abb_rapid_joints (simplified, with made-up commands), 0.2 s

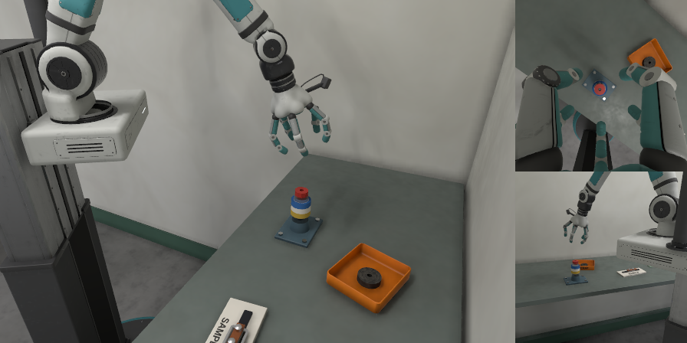R joints 0 18 123 0 18 139, 584 -1 1138, 36 0 -93, -71 -65 -27, 96, tips 0 -56 147, 53 -18 147, 33 45 147, -33 45 147, -53 -18 147. Torso joints 871. Base. Camera 373 -847 1501, 9 88 -47, 99 -11 -1
MoveAbsJ [0.3,18.1,122.7,0.1,18.0,139.4], v10, fine, tool0;
g_MoveTo 96.2;
Set_thumb [0.0,-56.5,146.6];
Set_index [53.5,-17.6,146.8];
Set_middle [33.2,45.3,147.1];
Set_ring [-32.7,45.0,146.9];
Set_little [-53.4,-17.6,146.8];
Set_torso [871.0];
Set_base [0.0,0.0,0.0];

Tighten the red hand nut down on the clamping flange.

MoveAbsJ [0.2,14.0,126.2,-0.6,13.1,140.2], v150, fine, tool0;
g_MoveTo 99.5;
Set_thumb [0.0,-57.6,146.6];
Set_index [55.3,-18.4,146.8];
Set_middle [34.6,46.9,147.0];
Set_ring [-33.6,46.5,146.9];
Set_little [-55.4,-18.4,146.7];
